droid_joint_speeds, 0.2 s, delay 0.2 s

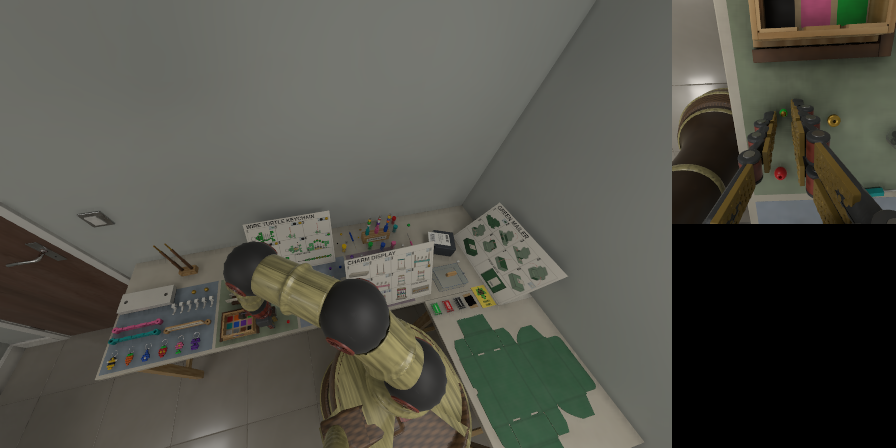R joints -44 40 48 78 -1 13 141, 399 353 20, 0 0 -100, 99 -12 0, 16. Torso joints 426. Base. Camera 47 172 1110, 58 -21 -79, -33 -94 0

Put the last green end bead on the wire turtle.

[0.00, 0.00, 0.00, 0.00, 0.00, 0.00, 0.00, 0.94, 0.000, 0.000, 0.000, 0.00]
